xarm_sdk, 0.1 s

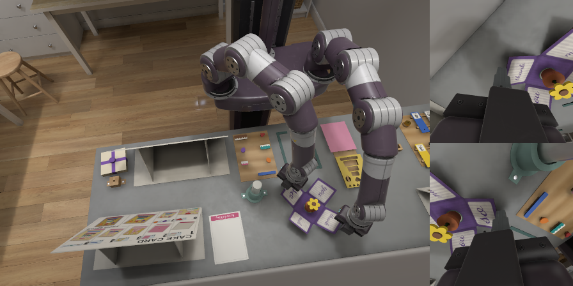R 392 14 50, -6 -5 -100, -75 -65 7, 0. L 581 174 52, 5 5 -100, -76 -65 -8, 0. Base. Camera 668 -259 1005, -47 2 -88, 14 99 -5
right.set_servo_cartesian([391.7, 13.6, 50.2, 175.9, 0.1, -49.1])
right.set_gripper_position(0)
left.set_servo_cartesian([581.1, 174.1, 52.2, -175.7, 0.3, -49.3])
left.set_gripper_position(0)
base.move(0.0, 0.0, 0.0)

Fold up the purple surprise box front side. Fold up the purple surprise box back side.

right.set_servo_cartesian([391.4, 12.3, 42.5, 176.4, 0.1, -48.9])
right.set_gripper_position(7)
left.set_servo_cartesian([582.7, 175.4, 42.1, -176.2, 0.5, -49.3])
base.move(0.1, 0.0, 0.0)
